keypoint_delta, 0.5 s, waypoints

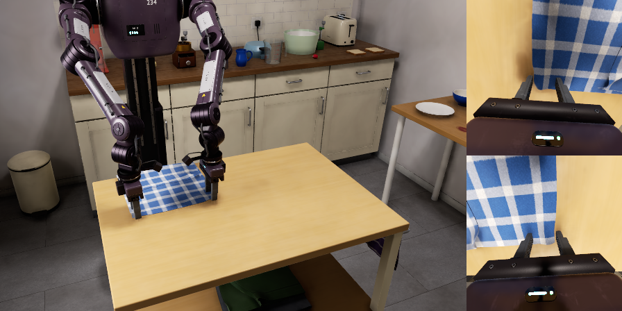R -312 763 1068, 2 100 2, 40 1 -92, 48. L -76 763 1171, -4 100 0, -40 -1 92, 46. Base. Camera 1597, 0 47 88, 100 0 0

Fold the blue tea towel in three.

R496504509505500488495499511 L498503507503499490495499510 B500500500
